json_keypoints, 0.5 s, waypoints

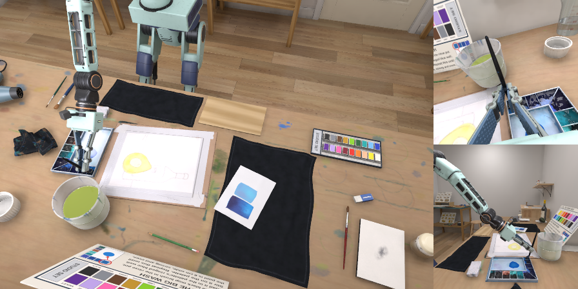R 810 35 78, 78 10 -62, 12 -99 -1, 8. Base. Camera 1142 615 936, -52 -17 -84, -28 96 -2
{"arm": {"points": [716.2, 22.5, 151.7, 808.0, 48.8, 77.7, 811.5, 20.7, 77.5]}, "base": [0.0, 0.0, 0.000]}

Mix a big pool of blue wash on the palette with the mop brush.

{"arm": {"points": [705.9, 20.7, 152.0, 798.4, 42.9, 78.1, 800.8, 22.8, 78.0]}, "base": [0.0, -0.1, 0.000]}
